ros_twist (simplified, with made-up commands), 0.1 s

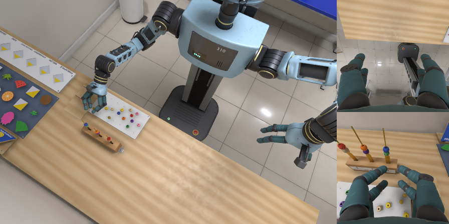R 507 -386 118, 79 4 -61, 6 -100 0, 22, tips 19 -19 131, 19 19 131, -19 19 131, -19 -19 131. L 404 341 456, 0 0 -100, 0 -100 0, 112, tips 19 66 131, 19 -66 131, -19 -66 131, -19 66 131. Base. Camera 716 68 1078, -36 -12 -93, -47 88 6

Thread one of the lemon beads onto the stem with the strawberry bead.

right_twist: {linear: {x: -0.160, y: -0.103, z: -0.102}, angular: {x: 0.03, y: -0.28, z: 0.22}}
right_gripper: {position: 0.021}
right_thumb: {thumb_x: 0.000, thumb_y: 0.000, thumb_z: 0.000}
right_index: {index_x: 0.000, index_y: 0.000, index_z: 0.000}
right_middle: {middle_x: 0.000, middle_y: 0.000, middle_z: 0.000}
right_ring: {ring_x: 0.000, ring_y: 0.000, ring_z: 0.000}
left_twist: {linear: {x: 0.005, y: -0.005, z: 0.000}, angular: {x: 0.00, y: 0.00, z: 0.00}}
left_gripper: {position: 0.112}
left_thumb: {thumb_x: 0.000, thumb_y: 0.000, thumb_z: 0.000}
left_index: {index_x: 0.000, index_y: 0.000, index_z: 0.000}
left_middle: {middle_x: 0.000, middle_y: 0.000, middle_z: 0.000}
left_ring: {ring_x: 0.000, ring_y: 0.000, ring_z: 0.000}
cmd_vel: {linear: {x: 0.000, y: 0.000}, angular: {z: 0.00}}
